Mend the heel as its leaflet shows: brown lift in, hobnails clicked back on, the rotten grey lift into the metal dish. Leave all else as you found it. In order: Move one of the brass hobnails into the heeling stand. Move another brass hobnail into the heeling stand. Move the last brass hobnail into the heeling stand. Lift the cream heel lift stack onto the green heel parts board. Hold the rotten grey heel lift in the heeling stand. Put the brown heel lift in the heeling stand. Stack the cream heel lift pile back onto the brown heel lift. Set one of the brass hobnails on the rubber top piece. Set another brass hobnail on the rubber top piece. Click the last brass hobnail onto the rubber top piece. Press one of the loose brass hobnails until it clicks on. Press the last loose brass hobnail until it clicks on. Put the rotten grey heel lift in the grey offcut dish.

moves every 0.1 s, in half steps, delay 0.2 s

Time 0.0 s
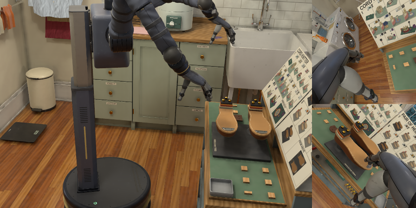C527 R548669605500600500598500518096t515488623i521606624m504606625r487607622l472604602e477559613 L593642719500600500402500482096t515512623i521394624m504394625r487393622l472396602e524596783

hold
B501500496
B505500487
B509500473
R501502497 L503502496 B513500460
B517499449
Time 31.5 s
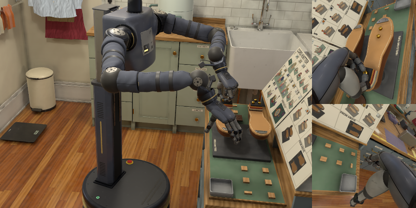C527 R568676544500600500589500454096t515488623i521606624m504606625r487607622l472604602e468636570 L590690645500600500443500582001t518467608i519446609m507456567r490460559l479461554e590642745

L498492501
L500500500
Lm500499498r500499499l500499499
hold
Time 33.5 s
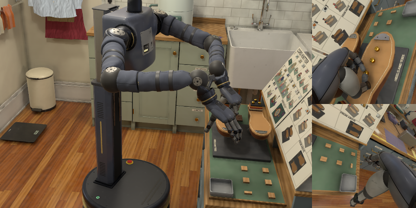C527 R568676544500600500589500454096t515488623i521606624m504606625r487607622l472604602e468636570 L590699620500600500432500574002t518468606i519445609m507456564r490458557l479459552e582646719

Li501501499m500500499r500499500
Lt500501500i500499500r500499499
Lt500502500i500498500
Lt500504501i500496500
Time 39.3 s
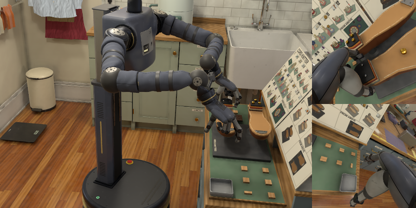C527 R568676544500600500589500454096t515488623i523606624m506606625r490540566l479539560e468637570 L592695647500600500401500512072t515496624i523409625m506408625r490460566l479461560e586646729

Rt500508501i501489501m500492500 Lt500491500i500509500m500508500
Rt500512501i501486501m500488500 Lt500488500i500513500m500512500
Rt500512501i500492500m500488500 Lt500498500i500501500m500501500l501500500
Rt500505500i500496500m500495500 Lt500491500i500503500m500504500r501499499l501499498
Rt500502500 Lt501483498i499507499m500506499r501500497l501500497
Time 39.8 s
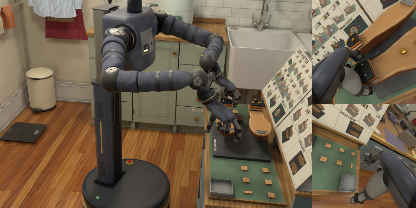C527 R568676544500600500589500454083t515497624i524593625m506597625r490540566l479539560e468637570 L592695647500600500401500512056t515489624i524418625m506418625r490460566l478461560e586646729

Rt500507501i500494501m500497500r500500499l500500499 Lt501476496i499513499m500512498l501500497
Rt500502500i500499500m500498500r500500499 Lr500500497l501500497
Rt500506500i500498500m500497500 Lt501477496i499514499m500512498r500500497
Rt500498500i500502500m501500500r500500501 Ll500500498
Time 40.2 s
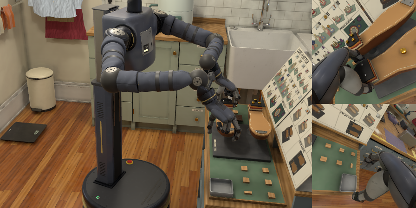C527 R568676544500600500589500454073t515503625i524590626m506592625r490540566l479539559e468637570 L592695647500600500401500512053t515486624i524418625m506418625r491460563l479461557e586646729

Rt500498500r500500501 Lr500500497l500500498
R504500512500498500500 L500494500l500500498
R508502532500494500500 L500480500t502478496i499512499m500510498r499500497l500499498
R514502556500490500500 L500468500
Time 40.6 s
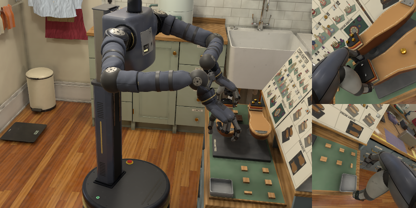C527 R568676544500600500589500454073t515503625i524591626m507592625r490540566l479539559e468637570 L592695647500600500401500512052t515486624i524419625m506419625r491460560l479461554e586646729

R520502577500484500500 L500464500t501479497i499511499r500499498l500499498
R525502591500482500500 L503462505t501480497m500509498
R526504597500482500500 L506458512l500499499
R527504599500480500500e524502503 L519468533i499510499r499499499
